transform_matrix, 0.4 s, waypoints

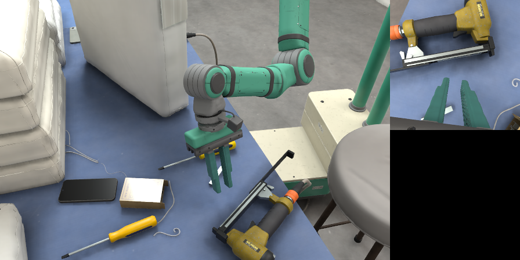R 361 600 60, -13 31 -94, 92 39 0, 23. Camera 485 1129 755, -8 -72 -68, -99 12 -1
matrix: -0.373 0.919 -0.129 0.361 0.865 0.394 0.310 0.600 0.336 0.004 -0.942 0.060; gripper: 0.023

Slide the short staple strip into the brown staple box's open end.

matrix: -0.108 0.993 -0.037 0.354 0.940 0.114 0.322 0.571 0.324 0.000 -0.946 0.060
